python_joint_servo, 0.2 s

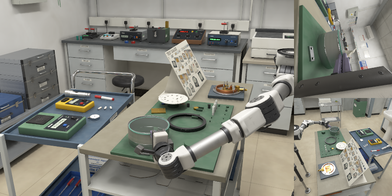R joints -79 88 120 46 -19 93 22, 712 390 90, 55 -83 0, 1 1 100, 2. Torso joints 617. Base. Camera 341 1399 632, 34 -87 -35, -93 -36 -2
arm.servo_j([-1.380, 1.535, 2.092, 0.799, -0.334, 1.622, 0.383])
arm.gripper.move(0.002)
torso.move(0.617)
base.move(0.000, 0.000, 0.000)

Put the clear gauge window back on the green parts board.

arm.servo_j([-1.408, 1.591, 2.103, 0.863, -0.368, 1.606, 0.372])
arm.gripper.move(0.000)
torso.move(0.614)
